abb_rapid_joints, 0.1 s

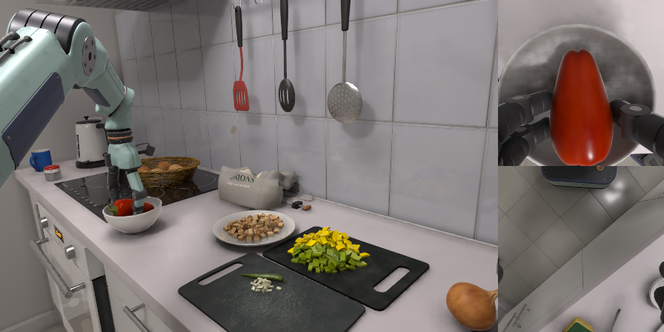R joints -31 33 8 86 -47 89 -71, 530 35 239, 0 0 -100, 0 100 0, 152, tips 0 -92 177, 15 90 178, -15 90 178. L joints 88 33 -17 60 -9 81 10, -15 906 68, 0 0 -100, 73 -68 0, 52, tips 0 38 176, 15 -35 178, -15 -38 178. Torso joints 535. Camera 373 46 389, -8 97 -25, 100 6 -6
T_ROB_R: MoveAbsJ [-30.8,33.4,7.7,85.6,-47.0,89.3,-70.8], vmax, fine, tool0;
T_ROB_R: g_MoveTo 152.3;
T_ROB_R: Set_thumb [0.0,-91.8,176.7];
T_ROB_R: Set_index [15.2,90.1,178.2];
T_ROB_R: Set_middle [-15.2,90.1,178.2];
T_ROB_L: MoveAbsJ [87.8,33.4,-17.3,59.6,-9.3,81.0,10.3], vmax, fine, tool0;
T_ROB_L: g_MoveTo 52.1;
T_ROB_L: Set_thumb [0.0,38.1,176.4];
T_ROB_L: Set_index [15.2,-35.5,178.1];
T_ROB_L: Set_middle [-15.2,-37.6,178.2];
Set_torso [535.0];

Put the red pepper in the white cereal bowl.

T_ROB_L: MoveAbsJ [87.8,33.6,-17.3,59.9,-9.0,80.3,10.5], vmax, fine, tool0;
T_ROB_L: g_MoveTo 37.4;
T_ROB_L: Set_thumb [0.0,28.7,174.5];
T_ROB_L: Set_index [15.2,-28.9,177.0];
T_ROB_L: Set_middle [-15.2,-30.4,177.2];
